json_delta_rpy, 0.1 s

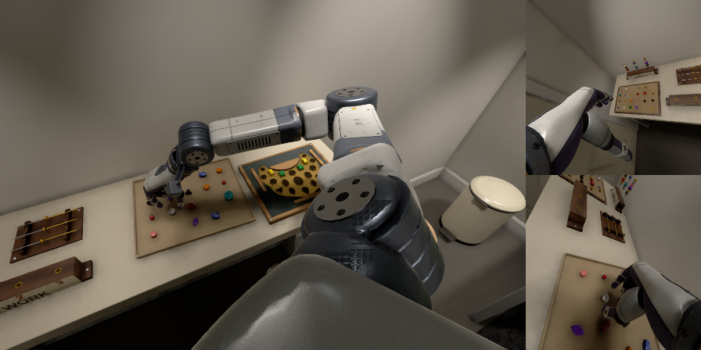R 505 -288 42, 0 0 -100, 90 44 0, 24, tips 15 20 124, 15 73 125, 6 44 74, -10 41 66, -21 39 60. L 568 261 378, 0 0 -100, -100 0 0, 96, tips 15 12 123, 21 -106 124, 4 -106 125, -13 -107 122, -28 -104 102. Head -59 46. Camera 91 -69 566, 36 -60 -72, -86 -51 0

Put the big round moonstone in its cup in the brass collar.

{"right": {"position": {"x": 0.1, "y": -0.1, "z": -7.0}, "grip": 0.14, "thumb": {"thumb_x": -0.1, "thumb_y": 10.1, "thumb_z": 0.2}, "index": {"index_x": 0.1, "index_y": -10.5, "index_z": 0.1}}}
